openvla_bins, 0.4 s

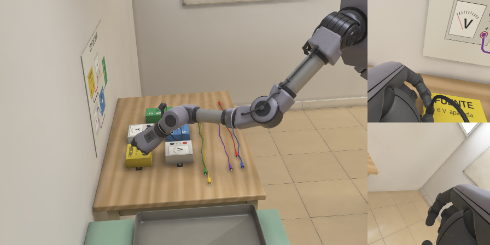R 624 -317 2263, -2 80 60, -57 -50 65, 11, tips 16 28 108, 23 65 109, 5 44 74, -11 40 66, -27 38 59. L -154 89 1785, -12 42 90, 90 -33 28, 0, tips 14 -36 108, 22 -56 110, 5 -45 63, -12 -43 56, -28 -40 51. Base. Camera 918, -6 -90 -42

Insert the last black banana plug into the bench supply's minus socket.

128 128 128 128 128 128 29 128 128 128 128 128 128 128 128 128 128 128 128 128 128 128 127 126 135 128 128 128 0 127 132 130 128 125 131 128 128 128 128 128 128 128 128 128 128 128 128
